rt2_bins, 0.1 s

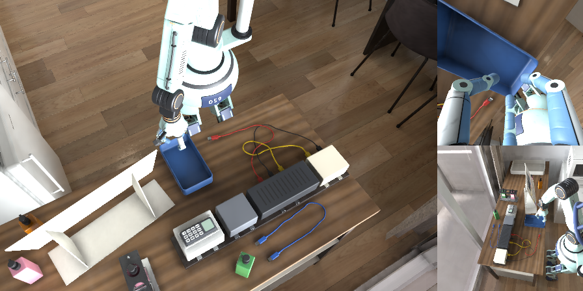R 223 -262 94, 0 0 -100, -100 1 0, 44, tips 0 -30 146, 26 15 147, -26 15 147. Base. Camera 882 -468 1190, -44 26 -86, 50 87 0

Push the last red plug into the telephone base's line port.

0 129 127 128 125 129 133 174 128 127 128 129 129 129 127 129 129 128 128 128
